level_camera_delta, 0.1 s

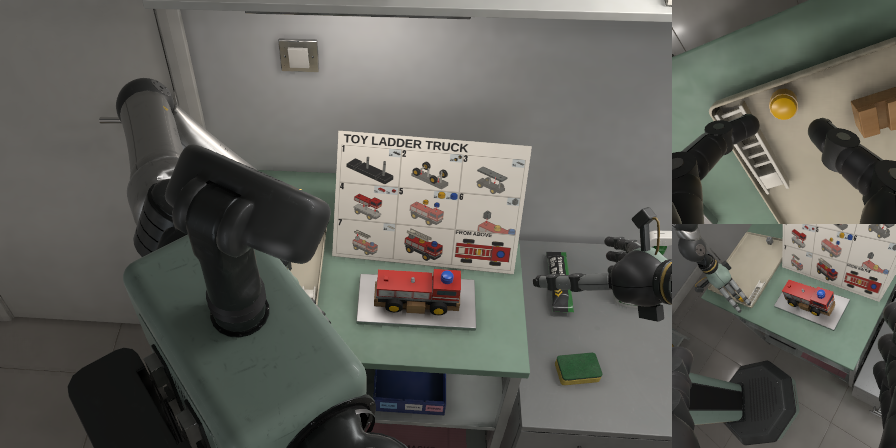R 337 931 680, -51 61 60, 85 24 47, 126, tips 0 -75 145, 23 74 147, 0 74 147, -23 74 147. L -161 1375 900, 0 100 0, -87 0 49, 34, tips 0 26 145, 23 -103 129, 0 -25 147, -23 -102 129. Base. Camera 1443, -2 77 64, 100 3 0

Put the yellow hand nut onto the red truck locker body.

R500500500500500500500 L502516501500500500501t500500500i500500500m500500499r500500500 B500500500
